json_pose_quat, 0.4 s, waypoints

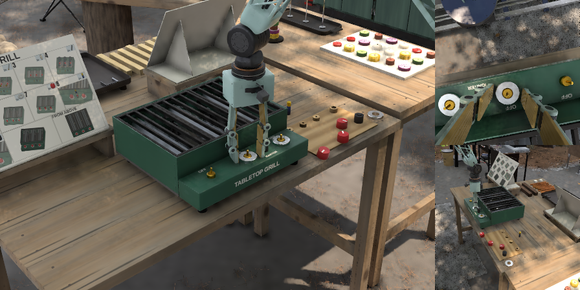R 712 195 113, 0 0 -100, 33 94 0, 66. Base. Camera -402 1243 1043, 66 -55 -51, -65 -76 -2
{"arm": {"position": [0.712, 0.195, 0.113], "rotation": [0.001, -0.170, -0.985, 0.000], "gripper": 0.066}, "base": [0.000, 0.000, 0.000]}

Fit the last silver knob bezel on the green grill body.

{"arm": {"position": [0.712, 0.179, 0.176], "rotation": [0.000, -0.181, -0.983, 0.000]}}
